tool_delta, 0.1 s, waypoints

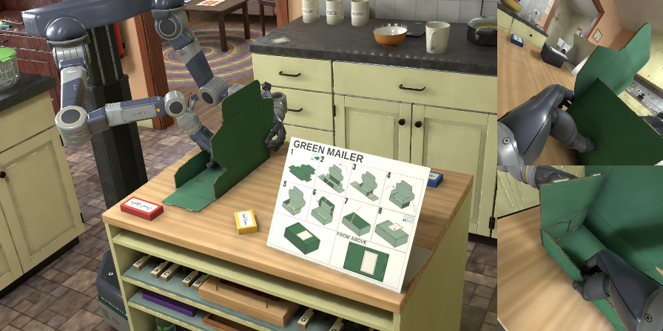R -202 865 1721, -16 96 25, 95 21 -22, 0, tips 18 41 123, 21 54 124, 3 50 123, -11 45 119, -27 53 109. L -45 824 1760, -70 26 -67, -66 10 74, 86, tips 10 4 124, 21 -97 127, 4 -97 125, -12 -93 122, -28 -95 107. Base. Camera 885, -4 46 89, 100 9 0

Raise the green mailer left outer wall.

R502501508500500499500t504541474i499478489m502492495r500500500l500500500 L496504498531495493510t505506500i500494498m500493500r500489500l500492496 B500500500
